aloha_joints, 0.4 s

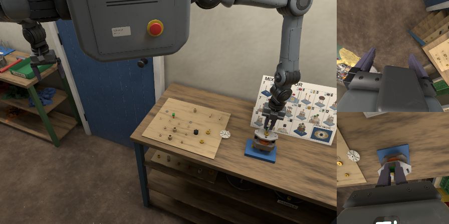R joints 3 84 -107 86 15 -2 -54, -35 -600 164, 0 0 -100, -57 -82 0, 17. L joints 77 80 -100 124 -71 -15 131, 318 388 385, 0 0 -100, 0 -100 0, 94. Torso joints 767. Base. Camera -754 51 995, 74 -16 -66, -22 -98 -1
[1.337, 1.399, -1.749, 2.160, -1.247, -0.256, 2.292, 1.00, 0.050, 1.471, -1.873, 1.505, 0.255, -0.035, -0.949, 0.18, 0.767, 0.000, 0.000, 0.000]

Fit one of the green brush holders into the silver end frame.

[1.338, 1.400, -1.748, 2.160, -1.248, -0.255, 2.292, 1.00, 0.132, 1.427, -1.975, 1.461, 0.273, -0.036, -0.921, 0.12, 0.767, 0.000, 0.000, 0.000]
